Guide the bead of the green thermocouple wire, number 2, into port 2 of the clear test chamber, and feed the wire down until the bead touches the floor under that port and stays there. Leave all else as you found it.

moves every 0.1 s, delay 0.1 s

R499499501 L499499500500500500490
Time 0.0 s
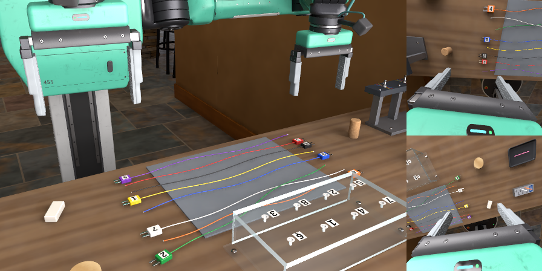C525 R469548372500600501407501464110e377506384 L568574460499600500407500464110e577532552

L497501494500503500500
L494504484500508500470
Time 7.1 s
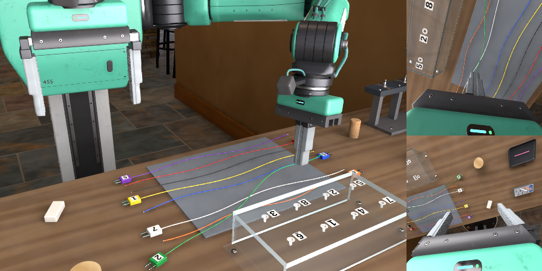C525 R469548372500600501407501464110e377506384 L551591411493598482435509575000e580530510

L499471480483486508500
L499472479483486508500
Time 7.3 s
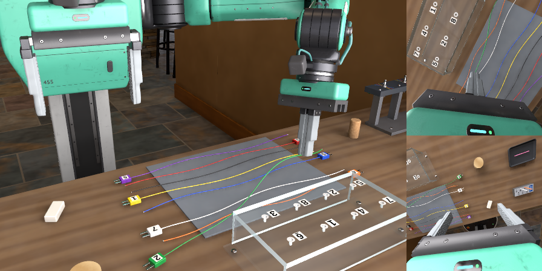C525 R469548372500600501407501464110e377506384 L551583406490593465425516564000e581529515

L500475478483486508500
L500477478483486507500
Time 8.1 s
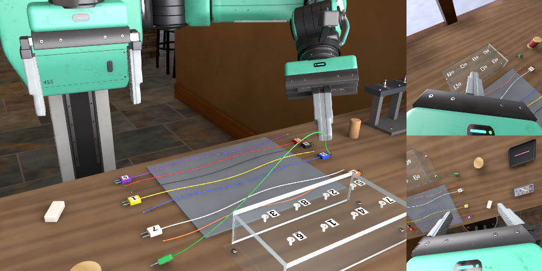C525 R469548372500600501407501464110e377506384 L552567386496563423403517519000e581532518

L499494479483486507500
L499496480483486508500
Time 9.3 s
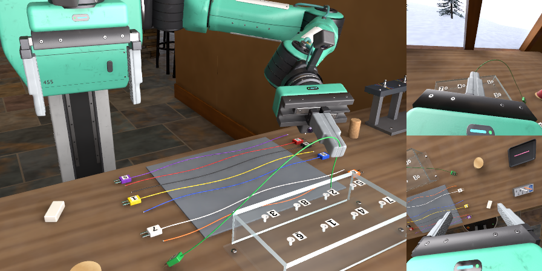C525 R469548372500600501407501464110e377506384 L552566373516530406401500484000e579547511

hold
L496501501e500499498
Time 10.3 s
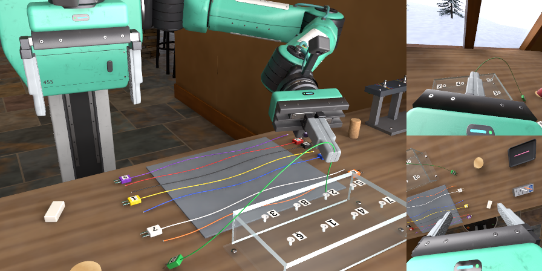C525 R469548372500600501407501464110e377506384 L551569373516531406401501484000e579547510

hold
L499499500
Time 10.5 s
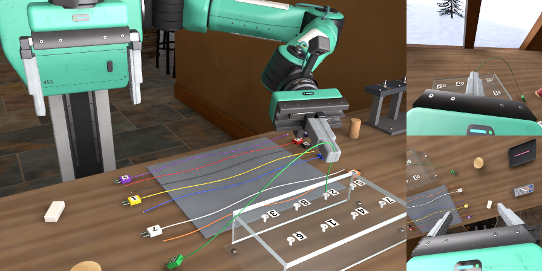C525 R469548372500600501407501464110e377506384 L551569373516531406401501484000e579547510

L499500500
L499502500
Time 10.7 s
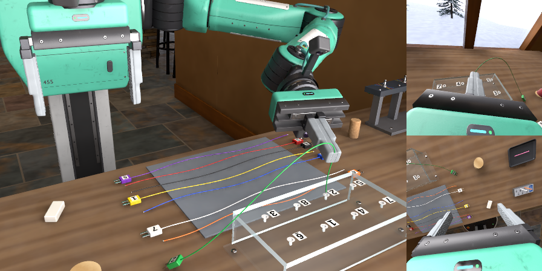C525 R469548372500600501407501464110e377506384 L551569373516531406401501484000e579547510

L499502501
L500502502
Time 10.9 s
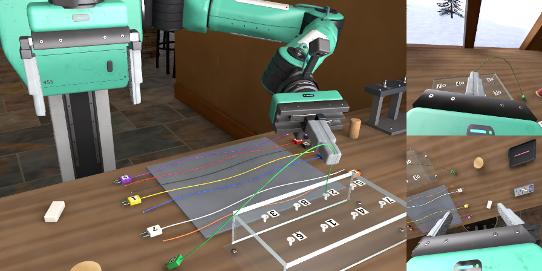C525 R469548372500600501407501464110e377506384 L551570373516531406401501484000e579548510

L501501504
L502501506
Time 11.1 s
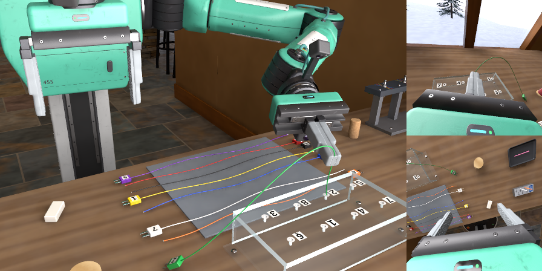C525 R469548372500600501407501464110e377506384 L551570373516531406401501484000e579548510

L502501508
L502501507
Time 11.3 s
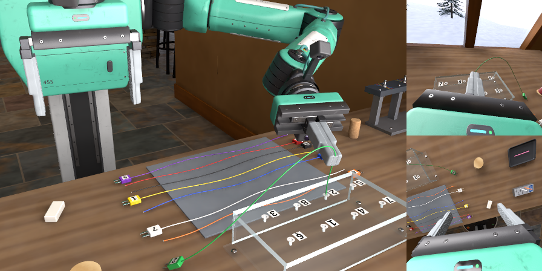C525 R469548372500600501407501464110e377506384 L552571375516531406401501484000e579548512

L501501504
hold
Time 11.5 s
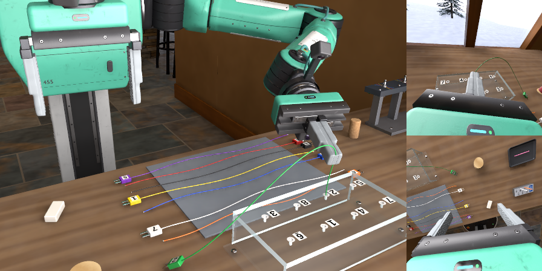C525 R469548372500600501407501464110e377506384 L553571376516531406401500484000e580548513

hold
L499499501
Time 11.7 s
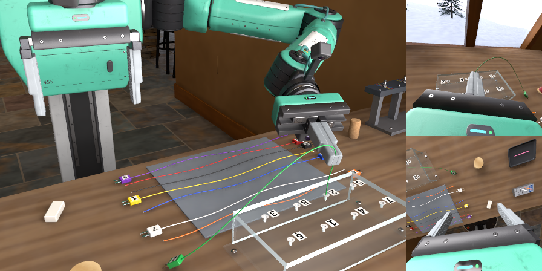C525 R469548372500600501407501464110e377506384 L553571376516531406401500484000e580548514

hold
hold
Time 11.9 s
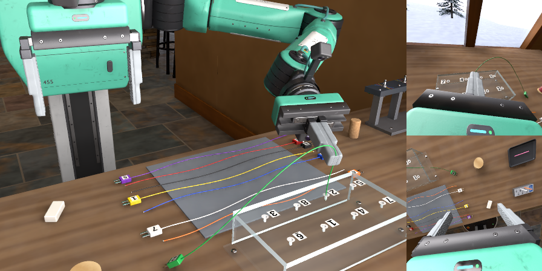C525 R469548372500600501407501464110e377506384 L553572376516531406401500484000e580548514

L498502500501500497500
L496505500502500493500
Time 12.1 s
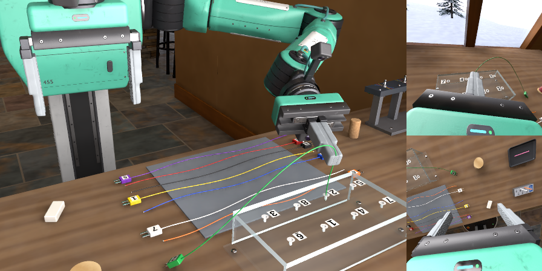C525 R469548372500600501407501464110e377506384 L553572376516531406401501484000e580548514

L495508500502500490500
L494510500503499489500
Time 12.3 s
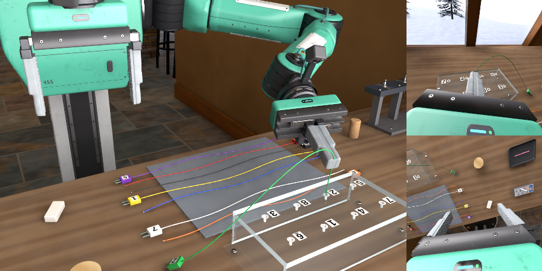C525 R469548372500600501407501464110e377506384 L552573376518531407402508484000e579549513

L494511500503499488500
L494510500503500486500
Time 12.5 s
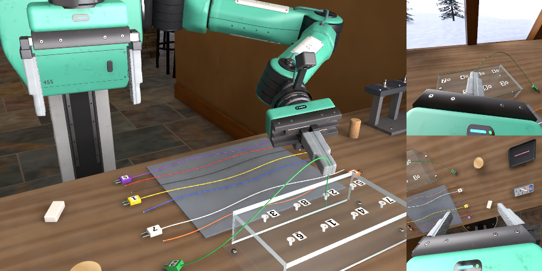C525 R469548372500600501407501464110e377506384 L551576376521532408403517484000e579550511

L494508500504500486500
L495507499503499487500
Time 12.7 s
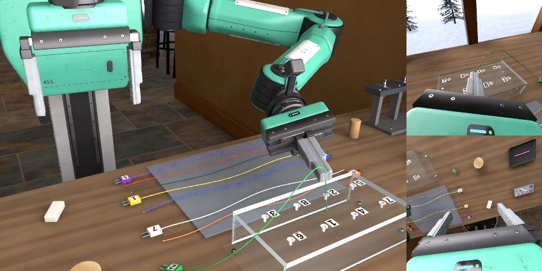C525 R469548372500600501407501464110e377506384 L550579376524532408405528484000e579551509

L497505499502499490500
L497504500502500494500
